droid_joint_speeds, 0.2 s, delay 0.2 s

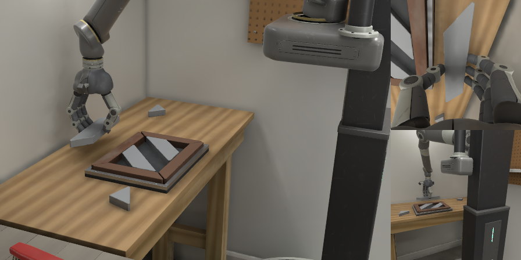R joints -37 72 -38 83 42 53 -43, 660 129 81, 0 0 -100, 99 11 0, 45, tips 0 -36 176, 30 32 178, 0 32 178, -30 32 178. Torso joints 884. Camera -153 1428 639, 33 -87 -35, -93 -36 3

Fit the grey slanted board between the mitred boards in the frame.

[-0.06, -0.46, 0.42, 0.90, 0.31, -0.78, -1.09, 0.80, 0.000, 0.000, 0.000, 0.000, 0.000, 0.000, 0.000, 0.000, 0.000, 0.000, 0.000, 0.000, 0.002]
